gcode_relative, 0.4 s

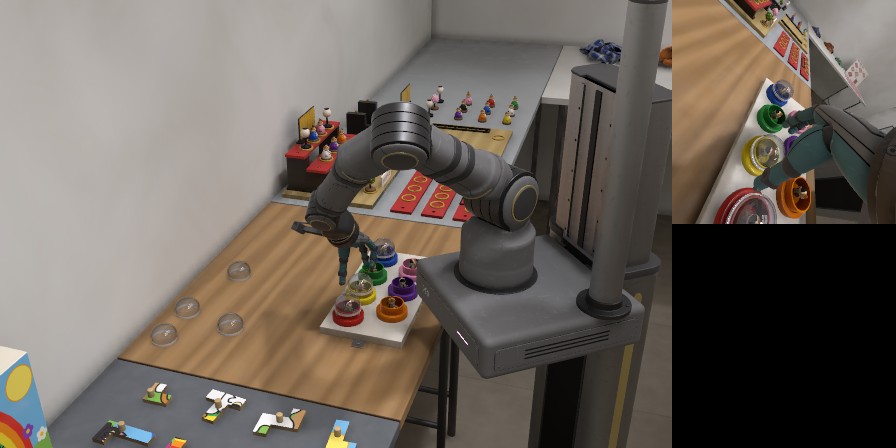R 250 -237 86, 0 1 -100, -82 -57 0, 77, tips 13 -6 105, 18 84 105, 3 84 105. Base. Camera 686 1103 936, -25 -85 -46, -95 30 -3

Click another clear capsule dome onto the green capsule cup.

G91 G1 X89.9 Y-2.8 Z5.9 A0.0 B0.0 C6.8 S76.4
